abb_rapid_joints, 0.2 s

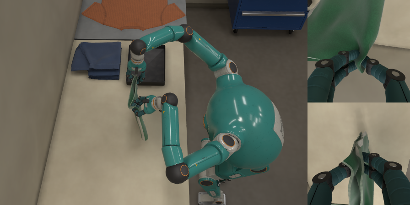R joints 161 44 -99 63 -54 100 44, 551 -50 317, 9 0 -100, -99 -13 -9, 0, tips 0 -10 146, 12 7 148, -12 8 148. L joints 141 79 -66 122 86 -81 -11, 523 118 316, 70 -23 -68, 10 97 -22, 0, tips 0 10 146, 12 -6 147, -12 -8 147. Torso joints 338. Base. Camera 306 1023 1651, 8 -58 -81, -99 -14 0
T_ROB_R: MoveAbsJ [160.8,44.0,-99.3,63.4,-54.3,99.9,43.8], vmax, fine, tool0;
T_ROB_R: g_MoveTo 0.4;
T_ROB_R: Set_thumb [0.0,-10.0,146.2];
T_ROB_R: Set_index [11.5,7.4,147.6];
T_ROB_R: Set_middle [-11.5,7.6,147.6];
T_ROB_L: MoveAbsJ [141.3,79.0,-65.9,121.7,86.5,-81.1,-11.5], vmax, fine, tool0;
T_ROB_L: g_MoveTo 0.3;
T_ROB_L: Set_thumb [0.0,10.4,146.4];
T_ROB_L: Set_index [11.5,-6.4,146.8];
T_ROB_L: Set_middle [-11.5,-7.5,147.0];
Set_torso [337.9];
Set_base [0.0,0.0,0.0];

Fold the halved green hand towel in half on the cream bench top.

T_ROB_R: MoveAbsJ [160.2,45.3,-99.6,63.8,-55.9,98.6,42.2], vmax, fine, tool0;
T_ROB_R: g_MoveTo 0.0;
T_ROB_R: Set_thumb [0.0,8.0,137.1];
T_ROB_R: Set_index [11.5,-7.4,140.8];
T_ROB_R: Set_middle [-11.5,-7.4,140.5];
T_ROB_L: MoveAbsJ [140.8,76.5,-66.6,119.8,84.7,-81.1,-10.9], vmax, fine, tool0;
T_ROB_L: g_MoveTo 0.0;
T_ROB_L: Set_thumb [0.0,-7.2,138.0];
T_ROB_L: Set_index [11.5,5.9,141.4];
T_ROB_L: Set_middle [-11.5,4.6,141.5];
